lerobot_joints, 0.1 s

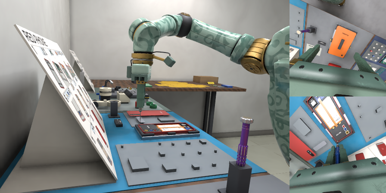R joints 146 49 -133 100 -95 87 -136, 561 -306 88, 0 0 -100, 50 86 0, 13. L joints 138 44 -95 97 159 -129 101, 535 224 234, 0 0 -100, 0 100 0, 110. Torso joints 141. Base. Camera 807 268 221, -40 -90 -18, -91 40 5
{"right_j1.pos": 145.9, "right_j2.pos": 49.0, "right_j3.pos": -132.7, "right_j4.pos": 100.4, "right_j5.pos": -94.6, "right_j6.pos": 87.4, "right_j7.pos": -135.8, "right_grip.pos": 12, "left_j1.pos": 138.3, "left_j2.pos": 43.9, "left_j3.pos": -94.6, "left_j4.pos": 97.2, "left_j5.pos": 159.2, "left_j6.pos": -128.8, "left_j7.pos": 101.3, "left_grip.pos": 100, "t1.pos": 141.3, "forward.pos": 0.0, "left.pos": 0.0, "turn_left.pos": 0.0}

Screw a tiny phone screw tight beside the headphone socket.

{"right_j1.pos": 145.7, "right_j2.pos": 49.1, "right_j3.pos": -132.5, "right_j4.pos": 100.6, "right_j5.pos": -94.8, "right_j6.pos": 87.3, "right_j7.pos": -135.6, "right_grip.pos": 6, "left_j1.pos": 138.3, "left_j2.pos": 43.9, "left_j3.pos": -94.6, "left_j4.pos": 97.2, "left_j5.pos": 159.2, "left_j6.pos": -128.8, "left_j7.pos": 101.3, "left_grip.pos": 100, "t1.pos": 141.4, "forward.pos": 0.0, "left.pos": 0.0, "turn_left.pos": 0.0}
